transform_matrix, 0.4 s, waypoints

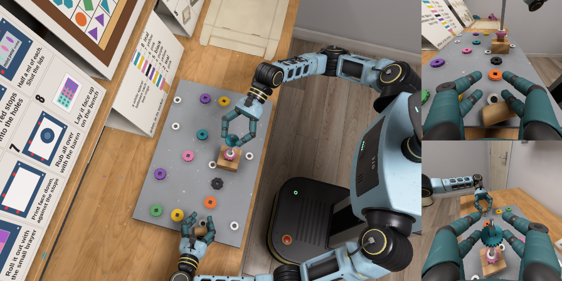R 497 4 242, 27 88 -38, 96 -30 0, 34, tips 19 -25 131, 19 25 131, -19 27 132, -19 -26 131. L 531 245 76, 0 -93 -37, -100 -1 1, 32, tips 19 25 131, 19 -24 131, -19 -24 131, -19 25 131. Base. Camera 463 433 1264, 9 -37 -93, -97 -26 1
right matrix: 0.110 0.955 0.275 0.497 0.360 -0.296 0.885 0.004 0.927 0.002 -0.376 0.242; gripper: 0.034; thumb: 0.019 -0.025 0.131; index: 0.019 0.025 0.131; middle: -0.019 0.027 0.132; ring: -0.019 -0.026 0.131
left matrix: 0.011 -1.000 0.001 0.531 -0.373 -0.005 -0.928 0.245 0.928 0.010 -0.373 0.076; gripper: 0.032; thumb: 0.019 0.025 0.131; index: 0.019 -0.024 0.131; middle: -0.019 -0.024 0.131; ring: -0.019 0.025 0.131
base: 0.000 0.000 0.000

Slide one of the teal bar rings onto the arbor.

right matrix: 0.111 0.955 0.275 0.496 0.360 -0.297 0.884 0.004 0.926 0.001 -0.377 0.180; middle: -0.019 0.005 0.125; ring: -0.019 -0.005 0.124
left matrix: 0.009 -1.000 0.001 0.531 -0.373 -0.005 -0.928 0.245 0.928 0.008 -0.373 0.099; gripper: 0.033; middle: -0.019 -0.025 0.131; ring: -0.019 0.024 0.131
